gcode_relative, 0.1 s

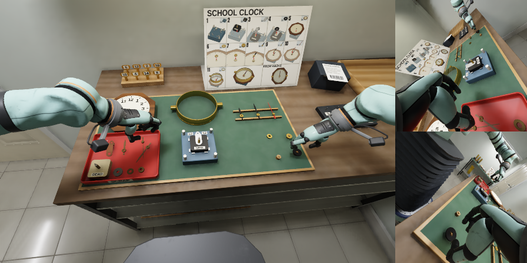R 396 -365 47, 0 1 -100, 0 100 1, 24, tips 14 14 91, 13 65 92, 5 37 63. L 438 109 109, 1 -1 -100, -51 86 -1, 18, tips 14 -18 90, 14 -61 91, 5 -37 62. Base. Head -5 46. Camera 148 -8 520, 58 -6 -81, -8 -100 1

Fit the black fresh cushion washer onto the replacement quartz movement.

T1 G91 G1 X0.0 Y0.0 Z0.0 A0.0 B0.0 C0.0 S24.5
T2 G91 G1 X0.0 Y0.0 Z0.0 A0.0 B0.0 C0.0 S18.4
